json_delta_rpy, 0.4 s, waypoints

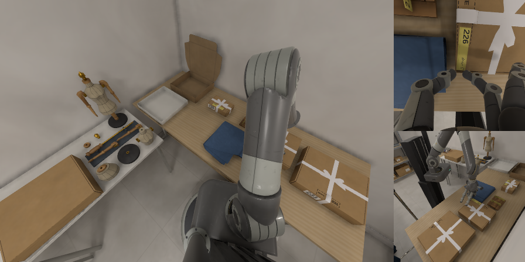R 476 -148 90, -1 -2 -100, -45 -89 2, 13, tips 0 -19 176, 30 117 163, 0 17 178, -30 122 159. Base. Camera 9 173 836, 54 12 -83, 22 -97 0

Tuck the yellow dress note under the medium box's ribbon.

{"arm": {"position": {"x": -5.4, "y": 13.0, "z": 5.2}, "rotation": {"roll": 4.6, "pitch": -2.3, "yaw": -0.1}, "thumb": {"thumb_x": 0.0, "thumb_y": -0.2, "thumb_z": 0.0}, "index": {"index_x": 0.0, "index_y": 6.9, "index_z": -5.5}, "middle": {"middle_x": 0.0, "middle_y": 0.3, "middle_z": 0.0}, "ring": {"ring_x": 0.0, "ring_y": 1.8, "ring_z": -1.5}}}
